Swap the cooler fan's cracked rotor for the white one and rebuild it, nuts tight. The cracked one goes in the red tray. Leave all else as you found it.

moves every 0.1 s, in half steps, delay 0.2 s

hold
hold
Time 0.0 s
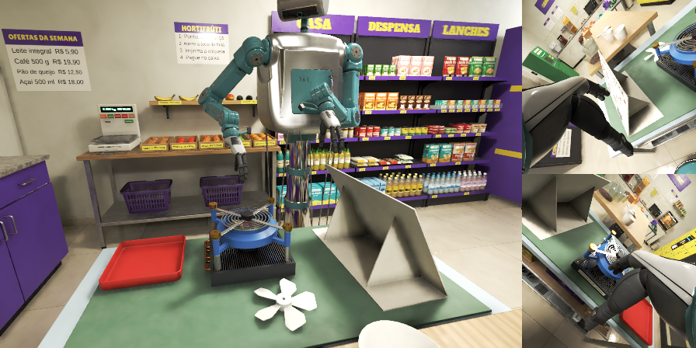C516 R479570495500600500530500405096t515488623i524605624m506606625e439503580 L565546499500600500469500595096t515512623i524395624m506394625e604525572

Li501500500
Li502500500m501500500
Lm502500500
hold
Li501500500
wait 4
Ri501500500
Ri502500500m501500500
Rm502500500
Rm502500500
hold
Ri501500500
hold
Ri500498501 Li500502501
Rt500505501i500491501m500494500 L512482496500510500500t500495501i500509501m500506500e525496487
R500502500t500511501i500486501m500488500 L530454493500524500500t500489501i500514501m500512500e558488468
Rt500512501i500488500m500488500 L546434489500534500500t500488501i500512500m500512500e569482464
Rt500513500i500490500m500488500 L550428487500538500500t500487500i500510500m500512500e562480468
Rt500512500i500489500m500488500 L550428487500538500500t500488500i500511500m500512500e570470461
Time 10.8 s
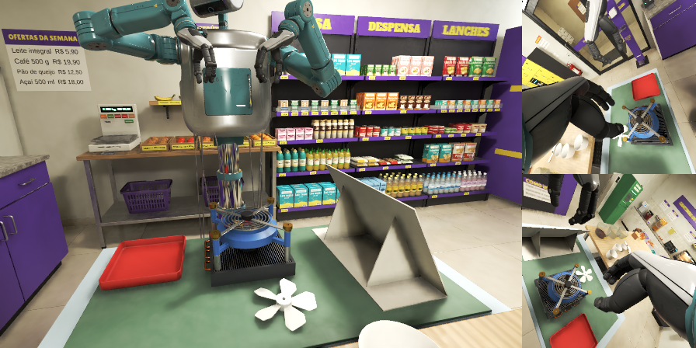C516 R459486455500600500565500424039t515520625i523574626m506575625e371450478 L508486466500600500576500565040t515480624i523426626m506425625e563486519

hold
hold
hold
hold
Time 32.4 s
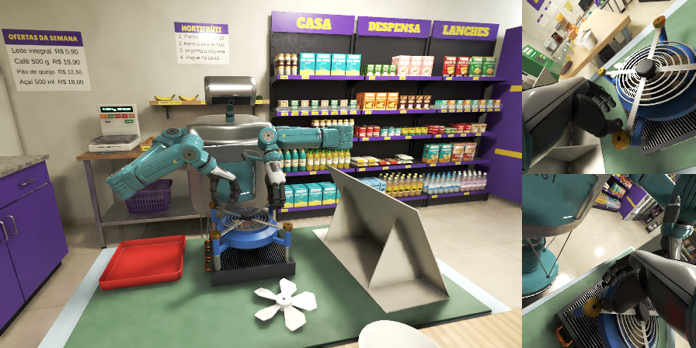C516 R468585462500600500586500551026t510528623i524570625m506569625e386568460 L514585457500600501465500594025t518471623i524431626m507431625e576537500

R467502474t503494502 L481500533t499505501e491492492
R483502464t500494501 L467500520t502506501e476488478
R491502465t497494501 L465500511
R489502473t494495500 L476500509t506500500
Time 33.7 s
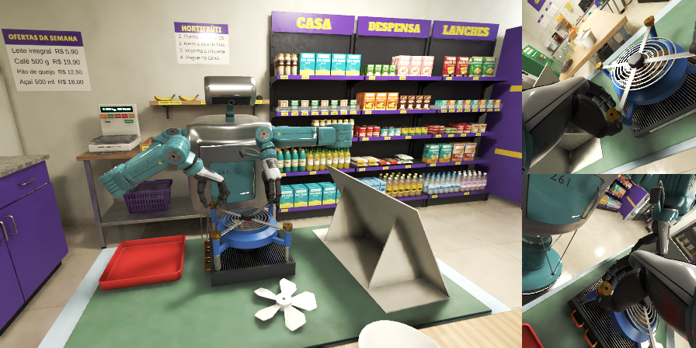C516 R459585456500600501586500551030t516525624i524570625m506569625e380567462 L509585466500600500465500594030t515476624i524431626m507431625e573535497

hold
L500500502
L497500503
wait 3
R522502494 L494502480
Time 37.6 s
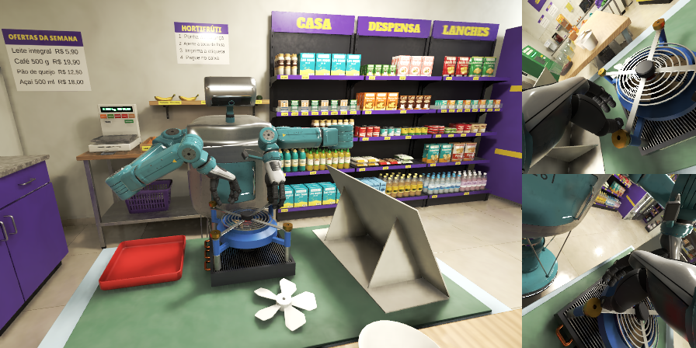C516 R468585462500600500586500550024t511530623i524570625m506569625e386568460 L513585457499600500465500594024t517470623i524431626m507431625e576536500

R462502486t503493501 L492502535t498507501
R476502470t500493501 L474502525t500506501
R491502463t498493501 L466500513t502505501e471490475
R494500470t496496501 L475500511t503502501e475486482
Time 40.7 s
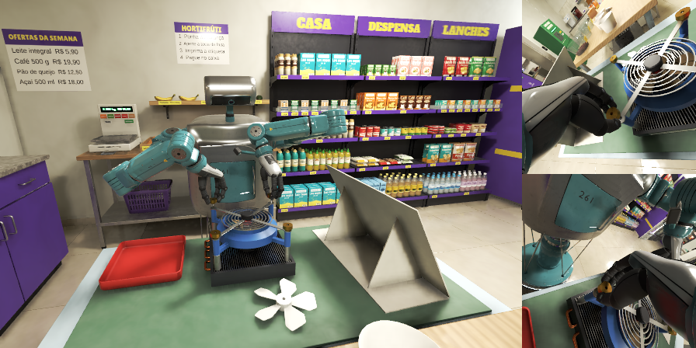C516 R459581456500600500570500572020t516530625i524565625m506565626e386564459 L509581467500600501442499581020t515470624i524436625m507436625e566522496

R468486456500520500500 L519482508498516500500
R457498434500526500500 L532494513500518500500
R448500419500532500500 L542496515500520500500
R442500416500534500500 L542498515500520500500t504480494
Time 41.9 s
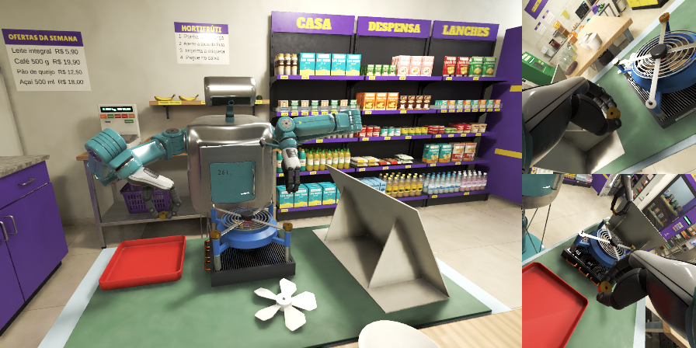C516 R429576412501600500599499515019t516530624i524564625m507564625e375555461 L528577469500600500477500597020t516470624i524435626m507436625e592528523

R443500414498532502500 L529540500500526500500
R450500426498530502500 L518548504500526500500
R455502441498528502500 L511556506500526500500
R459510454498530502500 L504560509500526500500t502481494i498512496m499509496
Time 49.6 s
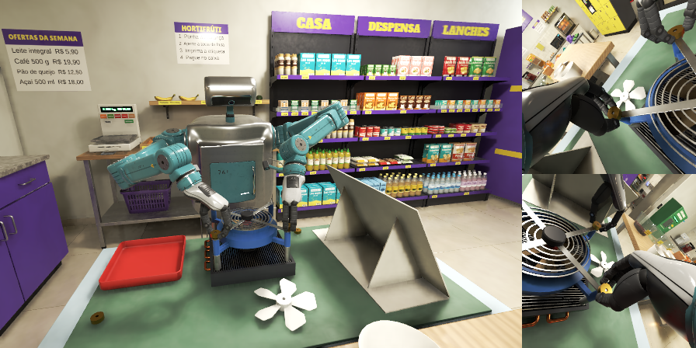C516 R471585408501600500592499461018t517528624i525559625m507562625e392558456 L520585418501600500506500600017t513469624i524435625m505439624e566518497

Rt499518495i498492497m499492497 Lt505482494i498510497m500506497
R499502494500500502500t500503500i500499500m500498500 L497500497t501497500i500502500m500501500
R499500494t500499500i500501500m500501500 Lt500501500i500499500m500499500
R500500492t500499500i500501500m500502500 L495498495t500501500i500498500m500499500
R505502478t499499499i500502499m500502499 L481500484t500501500i500498500m500498500
R513502466i500502500m500503500 L469502471t501501500i500497500m500497500
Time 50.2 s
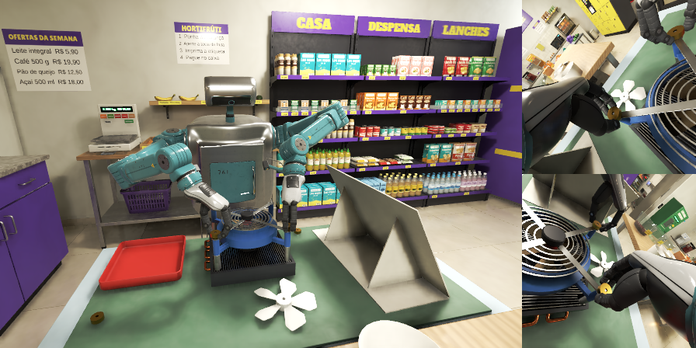C516 R471585407500600500592500461022t518525624i525560625m507563625e393557456 L520585418501600499506501600021t512472624i524434625m505438625e566518497

R526500467t498500499i499508500m500504500 L473502462t504500499i500496500m500495500
R538500477t498504499m500504500 L489502455t507494499i500498500m501495501
R542500497t499508499m500503500 L515502458500498500500t504488498i499500500
R539500517t502510500 L535502471t500487498
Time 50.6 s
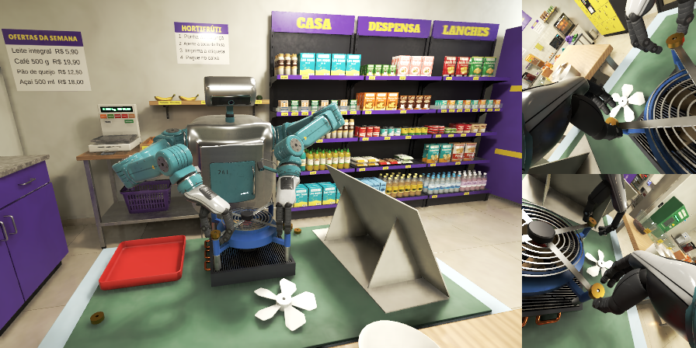C516 R473586402500600500592500461036t515515624i525566625m507567625e400556454 L514585412501600500506500600039t515486625i524430625m505434625e559521492

R527498536t505510500 L542500493t496491498i500501500m500499500
R509498545t509507500 L540500513t494497499m500499500
R487498540t513501501 L526500532t495501501
R466502523t509495502e458502507 L508500539t497504501
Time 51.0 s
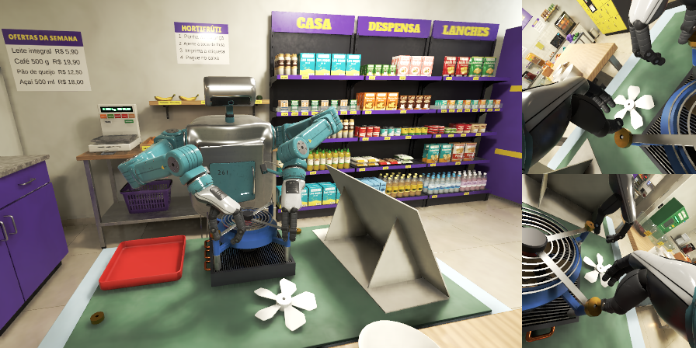C516 R479586405500600500592500461024t508530622i524569625m507569625e401557454 L521585407500600500505500600023t518469622i524431625m506431625e562523493

R461504500t504494502 L485502532t499506502
R465502480t500493502 L471500522t500506502
R480500467t497495501 L459500508t503507502e480492490
R494500460t493496500 L457500489t507504501e469496481
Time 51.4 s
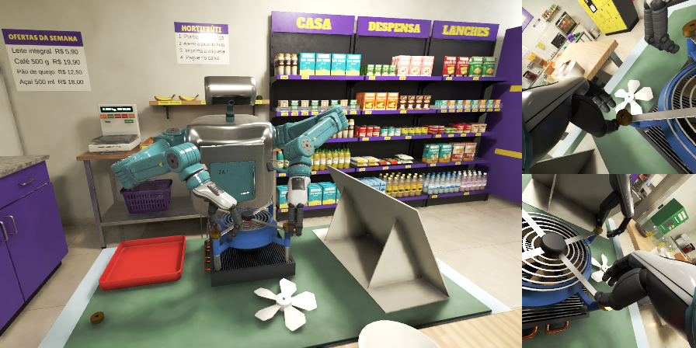C516 R474585408500600500592500461027t523527624i524569625m507569625e394557455 L522585414501600500505500600025t509471623i524431625m506431625e565520496

R512502462t491500500 L470500469t509499500e468502479
R532502474t490507499 L488502459t509493500
R542500497t492511498 L515500460t504490499
R541498519t497513498 L533498472t500490499
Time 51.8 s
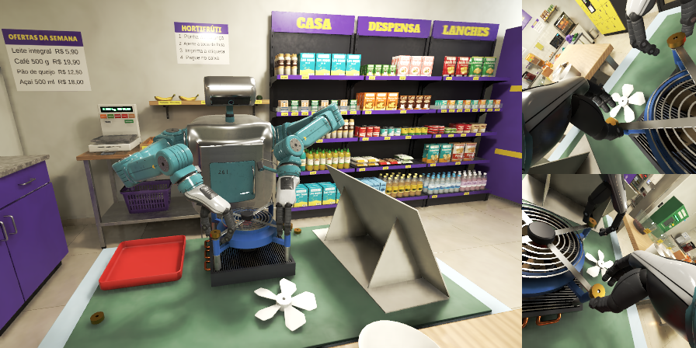C516 R473586402500600501592500461041t517513625i524569625m507569625e400556454 L515585412501600500505500600038t517484625i524431625m506431625e559521492

R525496536t503512499 L540498492t496493499
R509498543t509508500 L541500511t493497499
R488502538t512501501 L529502529t492502500
R468504524t510494502 L510502539t493506501
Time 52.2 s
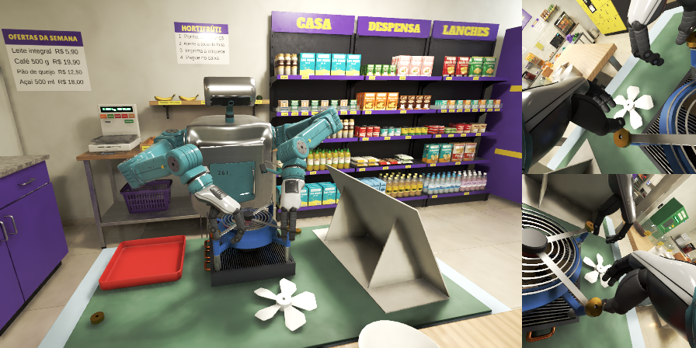C516 R479585405500600500592500461023t506531622i524569625m507569625e401556454 L520585408500600500505500600023t522469623i524431625m506431625e562523493

R461504502t507491502 L486502536t496509502e512486513
R463504482t502488503 L470502524t499510502e497484505
R475504466t498488502 L460500506t502508501e480492490
R490504459t493489502 L460500487t505505501e472502480
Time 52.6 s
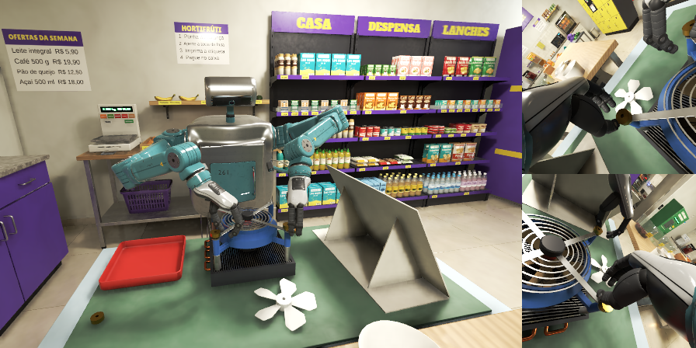C516 R474585409500600500592500461023t523531623i524569625m507569625e395557455 L522585415501600500505500600027t510473624i524431625m506431625e565520496

R512502462 L472500469t507500501e470504479
R532500474t490503500 L490500459t507494500
R542500497t492508499 L514500462t504490499
R539500517t496513499 L533500470t500487499
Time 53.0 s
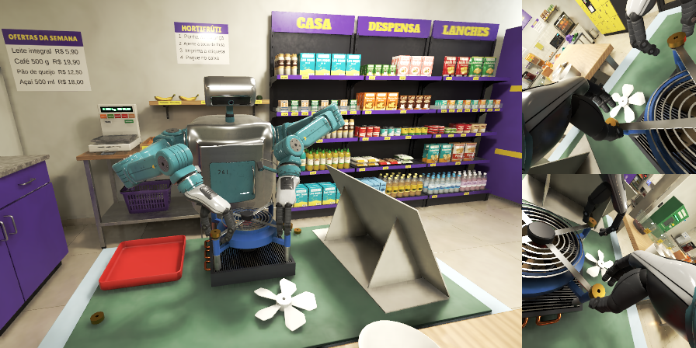C516 R473585402500600501592500461043t518511625i524569625m507569625e400556454 L515585412501600500505500600041t515487625i524431625m506431625e559521492

R527498534t502514499 L541500490t496490499
R513498544t510514499 L545500510t492493499
R494500540t515509500e464504507 L531500529t491499499
R478498534t518504501 L512502539t492504500
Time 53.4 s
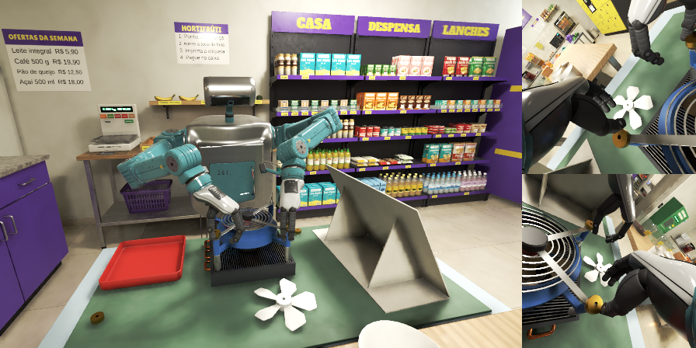C516 R478585404500600499592500461032t499522622i524569625m507569625e400556454 L520585408500600500505500600024t521470624i524431625m506431625e562522493

R468498518t519495503 L488500538t495507501
R461502492t516485505 L470498526t499508502
R470504467t508480505 L460500504t501507501
R489506457t500479505 L460500485t505504501e471496483
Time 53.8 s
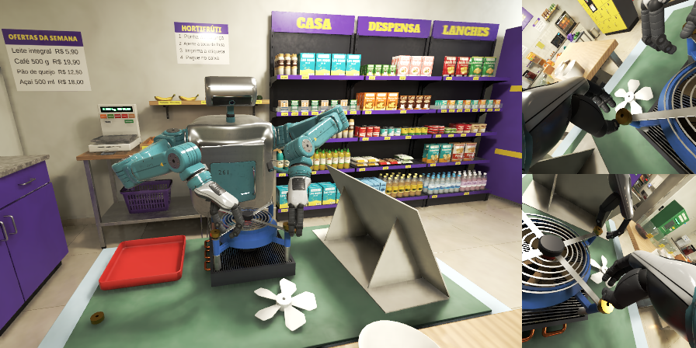C516 R475585409501600500592499462014t521540620i524569625m507569625e395556455 L522585415500600500505500600026t510472623i524431625m506431625e565520496

R508506461t491480504 L472500469t507499500e468500479
R519506469t485485503 L488500459t508494500
R524508485t480491502 L511500457t506489499
R522508501t477498501 L530500465t501486499
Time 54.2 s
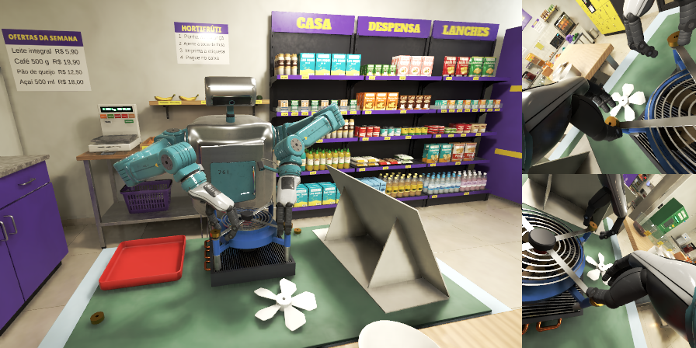C516 R476584404501600501592500461036t538518623i524569625m507569625e401555454 L515585413500600500505500600041t514487625i524431625m506431625e559521492

R513508517t476505501 L542502484t495486499
R499508526498498500500t478509500 L546502504t492490499
R480506524t482510499 L534502524t490498500
R466504515t485509498 L513504535t491505501
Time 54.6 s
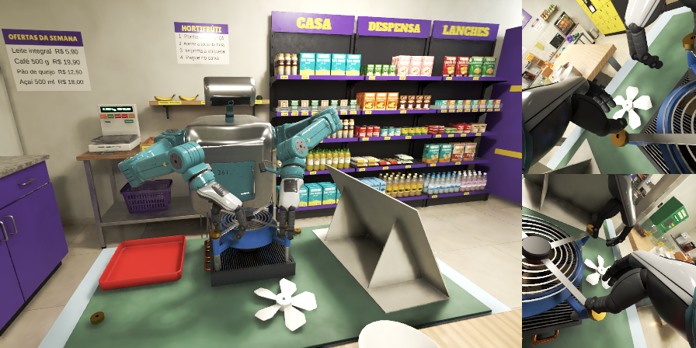C516 R479585406500600501592500460042t523512625i524569625m507569625e400556454 L520585408500600500505500600022t523468623i524431625m506431625e562522493

R460504496t488505498 L489504534t493509502
R462502478t489502499 L470504526t497511502e497484505
R475502462 L460500506t501510501
R495502456 L460500485t506507501
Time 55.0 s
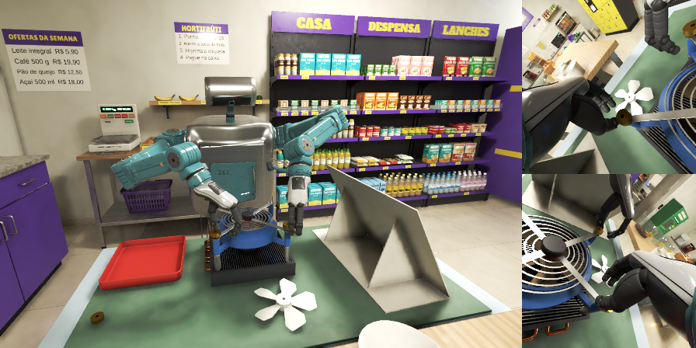C516 R474585409500600500592500461032t516522624i524569625m507569625e394557455 L522585415501600500504500600024t509469623i524431625m506431625e565520496

R520500465t497505499 L472500469t509501501
R531498480t505502500 L488500461t510493500
R535500499t509501501e527488498 L510500461t507487499
R532502515t509500501 L531500468t502484499
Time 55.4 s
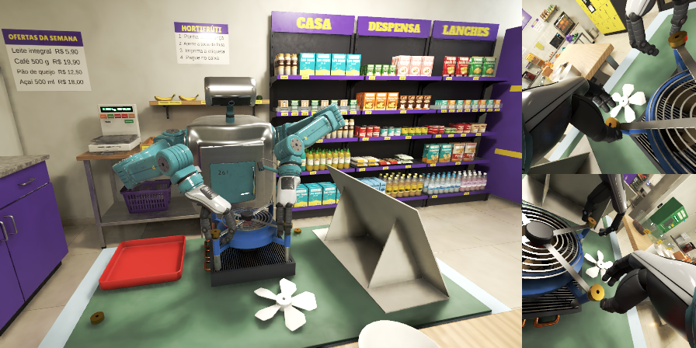C516 R474585402501600500592500461029t505524623i524569625m507569625e401556454 L515585412501600501505499600043t513489625i524431625m506431625e560521492

R520500533t509499501 L543500489t496485498
R507502542t510498501 L545500510t493491499
R484504537t511494502 L531500527t491498500
R464504523t507492502 L510502537t492505501
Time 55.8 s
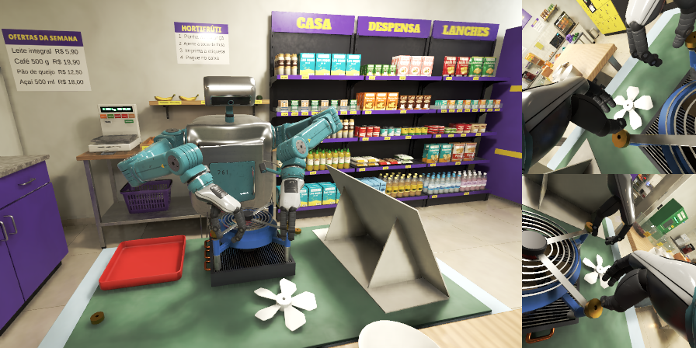C516 R480584405501600500592499461023t511531623i524569625m507569625e401555454 L520585408500600500505500600022t522468623i524431625m506431625e562522493

R459502501t503492501 L489504534t495509502
R465502484t499494501 L472502527t498511502e497484505
R480502469t496497500 L462500506t503508502e481490492
R496500460t494499500 L460500485t505504501e470500479
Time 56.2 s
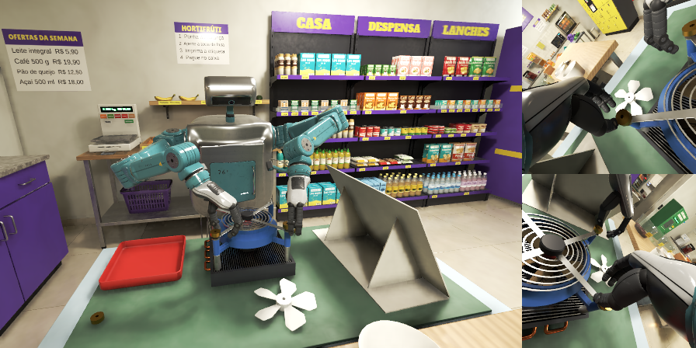C516 R474585408500600500592499461031t522523625i524569625m507569625e394557455 L522585415501600500505500600026t509472623i524431625m506431625e565520496

R518500465t493503499 L474502468t507498500e468504477
R534500477t493508499 L494502460t504494499
R541500499t496511499 L516502463t501493499
R539498519t500512499 L533500472t498494499
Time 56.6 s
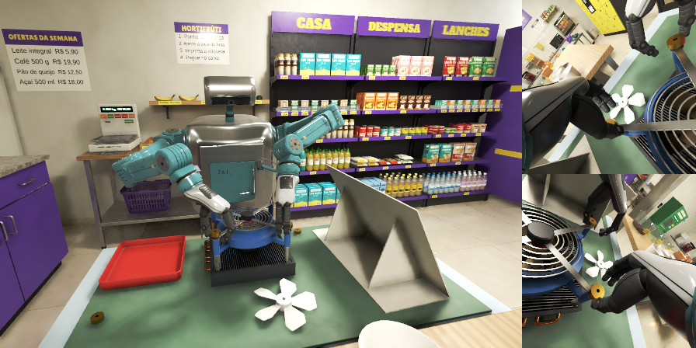C516 R473585402500600500592500461039t515515625i524569625m507569625e400555454 L514585412501600500505500600035t517481625i524431625m506431625e559521492

R525498536t504510499 L542500493
R511500543t509507500 L541500509t495501500
R500502531t510500501 L524500511t496504501
R495504513t507496501 L507500506t497505501
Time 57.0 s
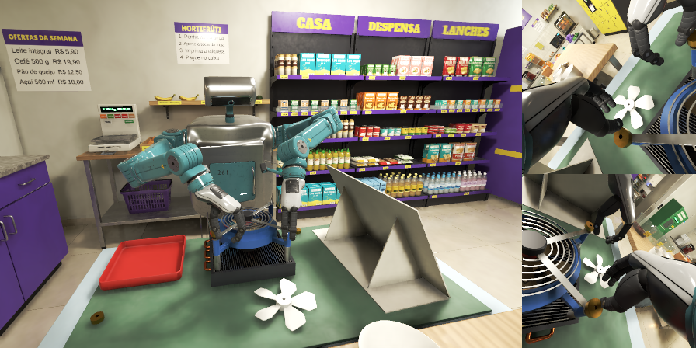C516 R480585405501600500592499461023t509531623i524569625m507569625e401556454 L521585408500600500505500600024t517470623i524431625m506431625e562523493

Rt502495501 Lt499504501
Rt499495501 Lt500504501
R500500502t497494501 L502500502
R487500505 L501500515t501502500
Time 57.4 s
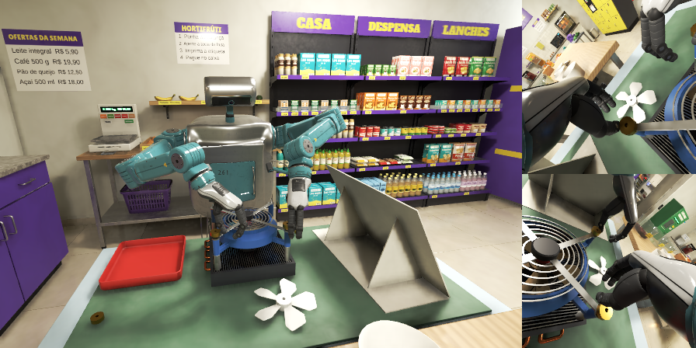C516 R479585408500600500592500461025t518528624i524569625m507569625e399556454 L523585409500600500505500600029t513475624i524431625m506431625e563522494

R470500508t497495500 L498502530t502502500
R462500498 L485500534t502501500
R463500482t495493500 L471500522t503500500
R477502464 L463500502e483492492
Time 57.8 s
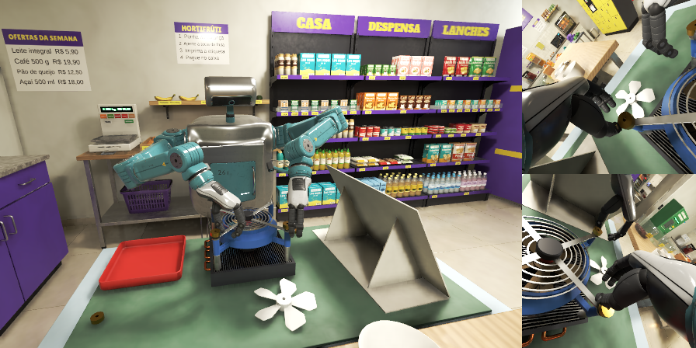C516 R476585409500600500592500461027t518527624i524569625m507569625e395557455 L523585413501600500505500600032t513478625i524431625m506431625e566521496

R495502458t492498500 L465500484502500502500t503497500e469494483
R520500465t493503500 L476500470t502494500e470504479
R535500479t497506500e541486492 L494500462t500493499e476514480
R539498500t500506500 L516500465t498494499e488516487
